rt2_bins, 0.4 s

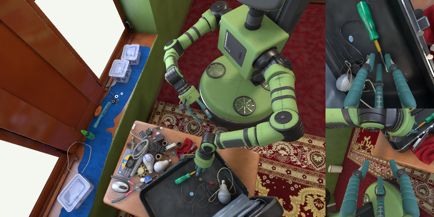R 427 219 196, -19 80 -56, 97 5 -25, 55. L 560 392 24, 35 23 -91, 9 -97 -21, 28. Camera 624 505 1042, -5 -44 -89, -88 44 -17

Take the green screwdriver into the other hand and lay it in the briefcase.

0 128 128 128 128 128 128 118 117 122 166 128 128 128 185
